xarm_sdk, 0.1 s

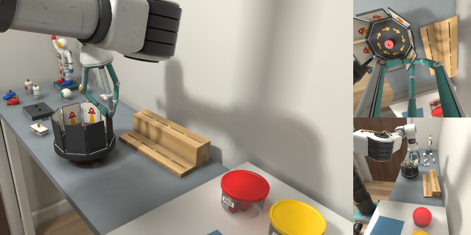R 540 87 148, 11 -11 -99, 64 -76 16, 0, tips 0 -8 198, 3 2 200, -5 2 199. Base. Camera 28 -644 583, 65 61 -45, 69 -72 4
arm.set_servo_cartesian([540.5, 86.7, 148.5, 170.9, -0.6, 40.2])
arm.set_gripper_position(0)
arm.move_thumb(0.0, -8.3, 198.5)
arm.move_index(3.1, 2.3, 199.5)
arm.move_middle(-4.7, 2.5, 199.1)
base.move(0.0, 0.0, 0.0)

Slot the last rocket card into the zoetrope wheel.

arm.set_servo_cartesian([541.1, 86.9, 145.4, 171.4, -0.8, 40.2])
arm.set_gripper_position(83)
arm.move_thumb(0.0, 6.3, 192.8)
arm.move_index(-17.3, -10.3, 189.1)
arm.move_middle(13.9, -8.1, 189.9)
base.move(0.1, 0.1, 0.0)
